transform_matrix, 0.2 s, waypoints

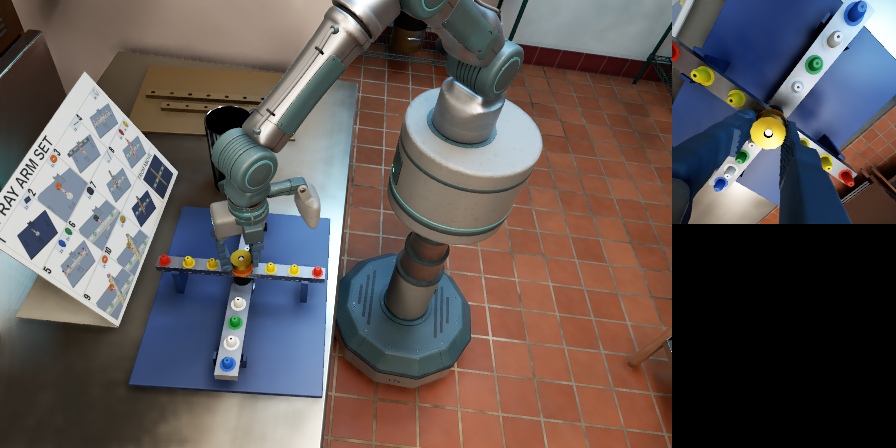R 432 489 1008, 0 0 -100, -88 -47 0, 36. Base. Camera 262 1022 1777, 3 -65 -76, -98 -15 10
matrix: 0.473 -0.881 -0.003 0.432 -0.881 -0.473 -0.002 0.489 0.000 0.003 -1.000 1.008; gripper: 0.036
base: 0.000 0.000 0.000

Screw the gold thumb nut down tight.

matrix: -0.404 -0.915 -0.005 0.431 -0.915 0.404 -0.001 0.505 0.003 0.004 -1.000 1.008; gripper: 0.024
base: 0.001 0.000 0.000
